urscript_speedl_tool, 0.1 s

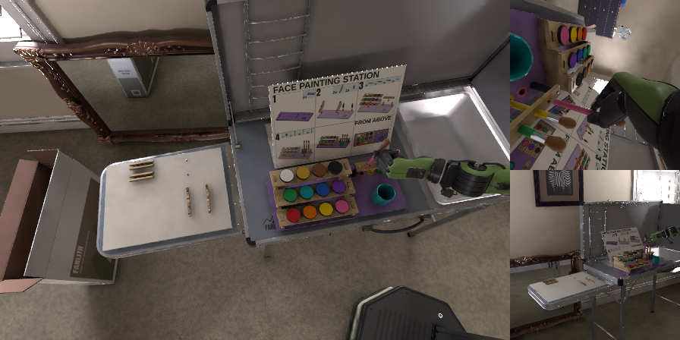R 349 725 375, -32 42 85, -94 -2 -35, 0, tips 15 35 125, 16 56 126, 7 45 63, -11 43 55. Base. Camera 1691, -2 91 41, 100 2 0

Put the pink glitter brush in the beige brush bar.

speedl(in_tool([0.006, 0.002, 0.005, 0.09, -0.02, 0.03]), a=5)
rq_move(254)
set_thumb([0.000, 0.000, 0.000])
set_index([0.000, 0.000, 0.000])
set_middle([0.000, 0.000, 0.000])
set_ring([0.000, 0.000, 0.000])
set_base([0.000, 0.000, 0.00])
